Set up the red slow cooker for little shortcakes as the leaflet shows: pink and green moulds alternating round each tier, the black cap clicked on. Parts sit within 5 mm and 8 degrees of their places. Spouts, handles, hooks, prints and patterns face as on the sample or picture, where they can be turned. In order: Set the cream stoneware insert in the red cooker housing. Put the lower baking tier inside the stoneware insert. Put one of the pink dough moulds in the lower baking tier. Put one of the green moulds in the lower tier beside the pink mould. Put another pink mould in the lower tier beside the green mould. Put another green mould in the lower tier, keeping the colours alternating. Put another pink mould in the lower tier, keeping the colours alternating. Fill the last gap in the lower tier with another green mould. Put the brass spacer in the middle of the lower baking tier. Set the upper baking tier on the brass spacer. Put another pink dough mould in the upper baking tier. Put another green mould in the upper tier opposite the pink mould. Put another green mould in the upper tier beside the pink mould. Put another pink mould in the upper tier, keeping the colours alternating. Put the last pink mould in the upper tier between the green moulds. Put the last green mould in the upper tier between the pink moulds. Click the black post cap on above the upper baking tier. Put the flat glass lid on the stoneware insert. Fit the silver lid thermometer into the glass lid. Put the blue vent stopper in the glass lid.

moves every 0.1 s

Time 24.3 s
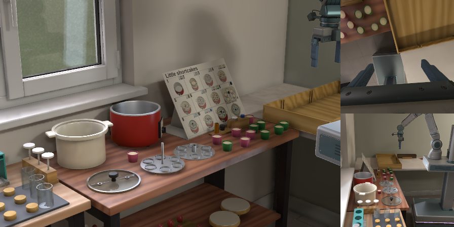C518 R633601697500600501583500555110e642491627

hold
B500500505
B500500518
B500500538
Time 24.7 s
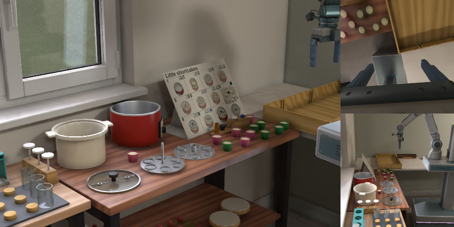C518 R632601697500600501583500556110e641491626

R499500499 B500500557
R498500499 B500500569
B500500573
B500500570
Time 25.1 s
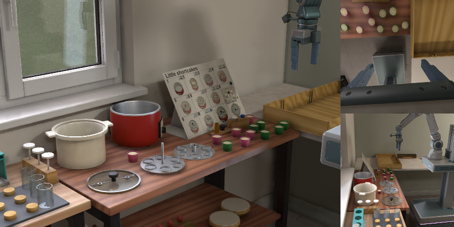C518 R609601688500600501570500571110e634491622

B500500562
B500500549
B500500531
R501500501 B502500513
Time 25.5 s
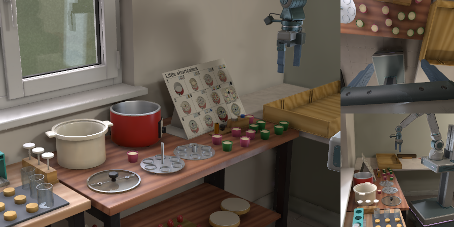C518 R596601680500600501561500579110e628491617

B510500502
R501500501 B524500502
B540500506
B553500510
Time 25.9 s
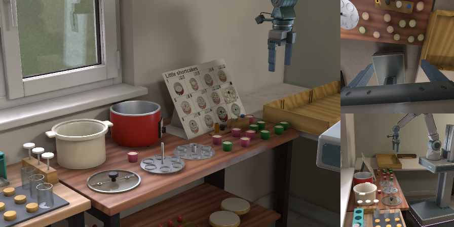C518 R587601686500600501560500580110e622491621

B561501512
B565501513
B564501513
B558501510
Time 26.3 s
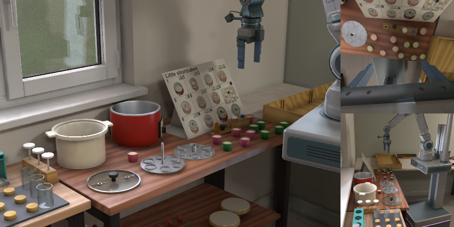C518 R563602699500600501557500582110e600491635

B549500508
B536500506
B520500503
hold
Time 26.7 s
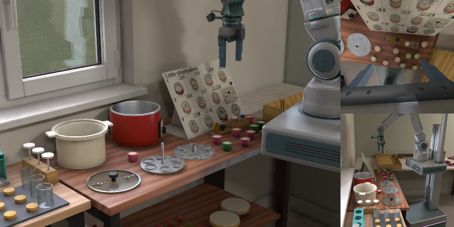C518 R551602705500600500556500583110e586491643

hold
hold
hold
hold
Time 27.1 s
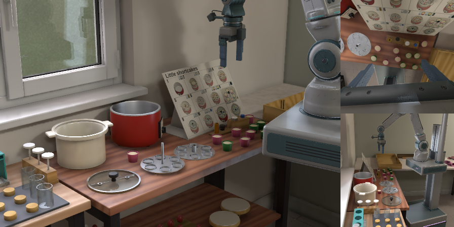C518 R552601705500600501556500583110e587491643

hold
R494502497500500500460
R486504494500498500460
R473508488501494501460
R463511483501490502488
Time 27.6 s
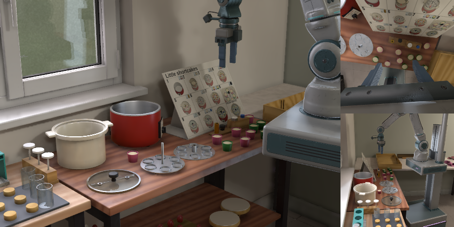C518 R546603703499600501553500585067e585492643

R454513478501486503500
R449514477501483504500
R447515476501481504500
R448515476501481504500
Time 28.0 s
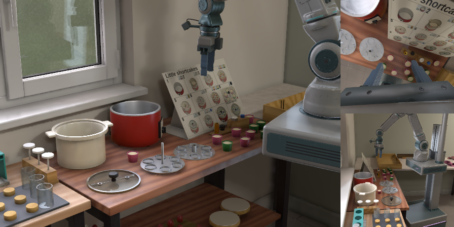C518 R527609694495600502533500594064e577495644

R448514476501482504500
R448515476501482504500
R447515476500482504500
R447515475500481504500
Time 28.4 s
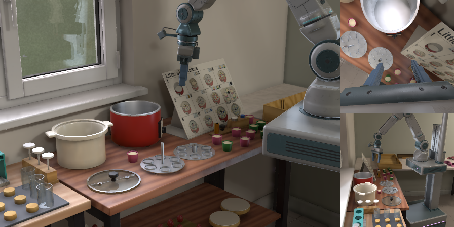C518 R505614685490599501509500600064e566500645

R448514475500482505500
R448514475499482505500
R448515475499482505500
R448515476499481504500
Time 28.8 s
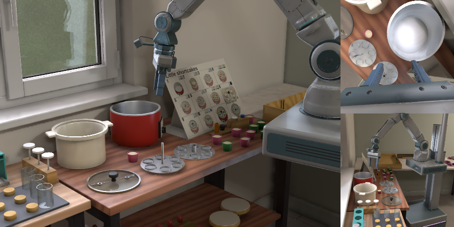C518 R484620676484599497483500599064e556509648

R448515475499481504500
R449514476499482504500
R452514477498483504500
R457512479498485504500
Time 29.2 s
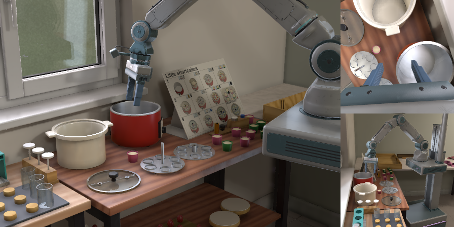C518 R464626666481598491459500591064e545520650

R468509485499489503500
R480505490499493502500
R491502495
hold
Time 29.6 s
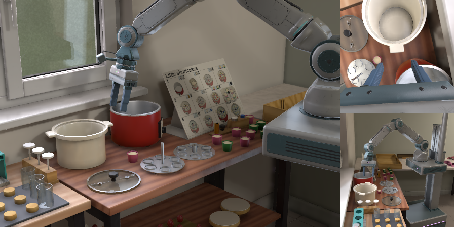C518 R454629662480597488449500586064e539528651

hold
hold
hold
R497504498
R492510495
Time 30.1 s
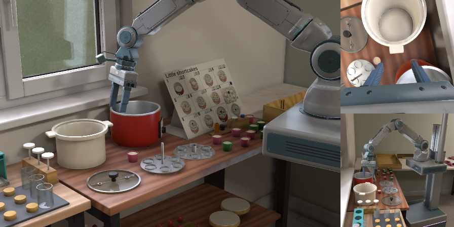C518 R453630661479597487449500586064e539528651

R486522491
R482533488
R483544489
R487548491
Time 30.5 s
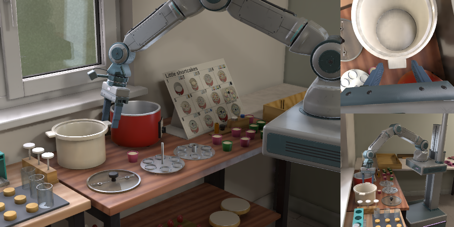C518 R446644657480597487449501586064e532538649

R492543495
R493533496
R495522497
R497514498
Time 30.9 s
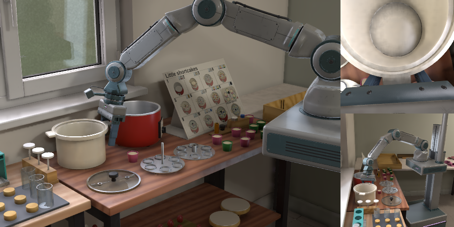C518 R444656656480597487449500586064e527549649

R499506500
hold
hold
R500500500500500500460
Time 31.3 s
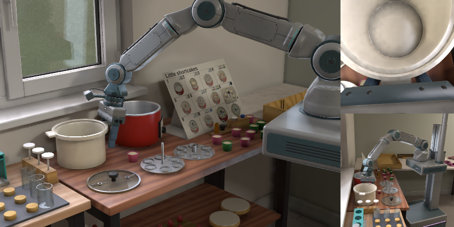C518 R444657656480597488449500586058e527551649

R500500500500500500460
R500500500500500500460
R500500500500500500490
R500500500500500500490
R500500500500500500490
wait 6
R500500499
hold
hold
R500497499
R500493499
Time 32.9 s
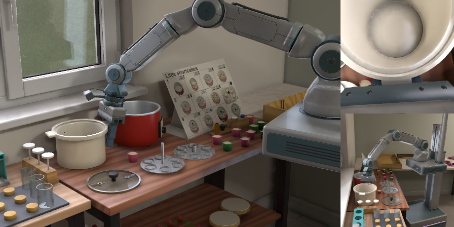C518 R444657656479597488449500586041e527551649

R500485499
R500476499
R499470500e506481496
R497470500
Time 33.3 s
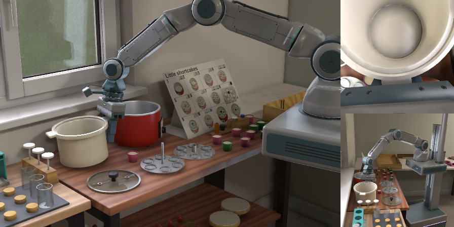C518 R445652655485598490449501586041e527548646

R496473501
R499476501
hold
hold
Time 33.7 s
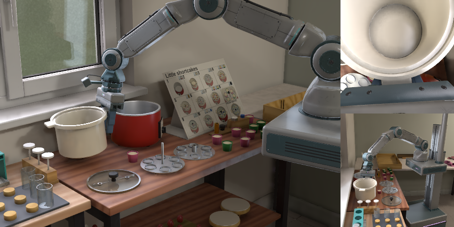C518 R444645656483598490449500586041e528543645

hold
hold
R499493500497500506500
R499493500496500507500
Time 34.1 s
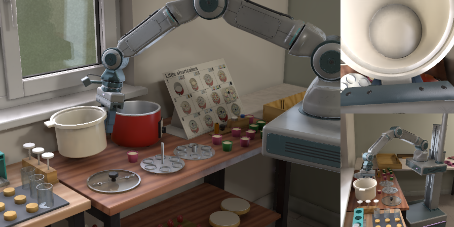C518 R444645656483598490449500586041e528543645

hold
hold
R499494499497500505500
hold
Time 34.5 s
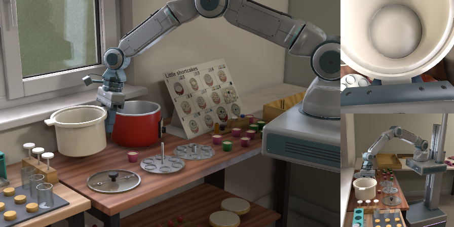C518 R444645656481598489449500586041e529543646

hold
R500494500497500505500
hold
hold
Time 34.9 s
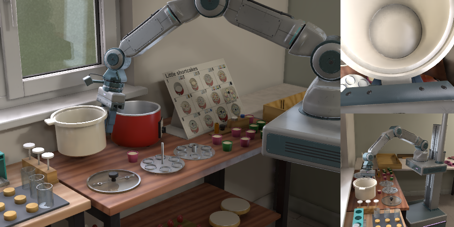C518 R444645656480597488449500586041e529542647

hold
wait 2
R499493499
R499492499497500505500
hold
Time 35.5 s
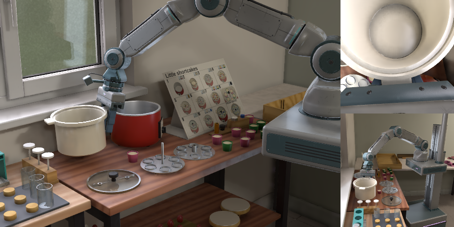C518 R444644656480597488449500586041e529542647

hold
hold
hold
R499490499
R499485499
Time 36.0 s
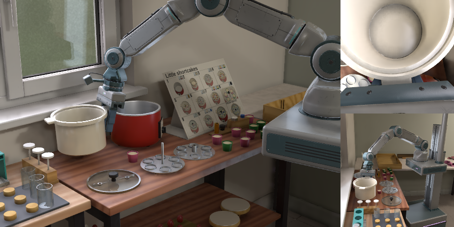C518 R444644656480597488449500586041e530542647

R500480498497503505500
R502478497497508505500
R503479496497513504500
R503480493497515504500
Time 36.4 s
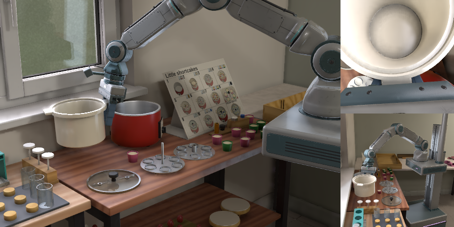C518 R445638654478597490461500592041e531537644

R505483492497517504500
R506484491497519504500
R507484491498519504500
R506484491498519504500
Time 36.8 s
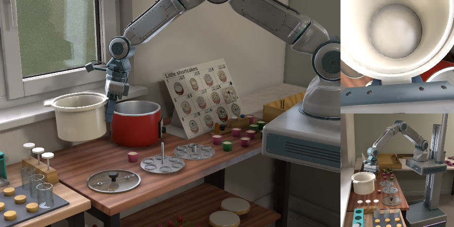C518 R447634651477597495484501599041e533530637

R506484491499518505500
R506484492499519505500
R507483493499519505500
R507482494499519504500
